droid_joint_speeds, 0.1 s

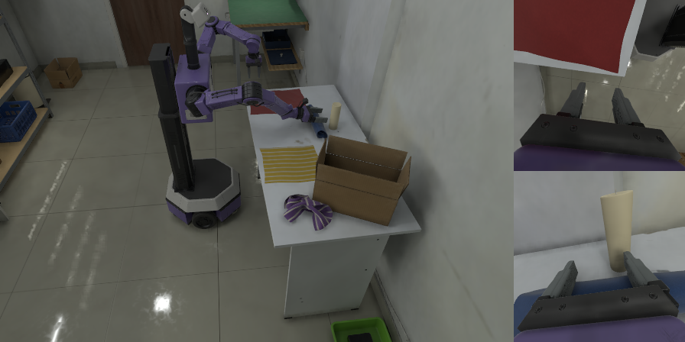R joints 115 21 33 92 -12 56 124, 728 -154 59, 98 7 -21, 7 -100 0, 85. L joints 154 67 38 129 81 101 -71, 384 266 102, 0 0 -100, -100 0 0, 50. Torso joints 559. Base. Camera 240 -1696 1102, 6 73 -68, 100 -9 -1

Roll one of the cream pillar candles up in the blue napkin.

[0.31, 0.05, 0.01, 0.13, 0.70, -0.34, -0.25, 0.09, 0.01, 0.01, -0.01, 0.01, -0.01, 0.01, 0.00, 0.47, 0.001, 0.000, 0.000, 0.00]
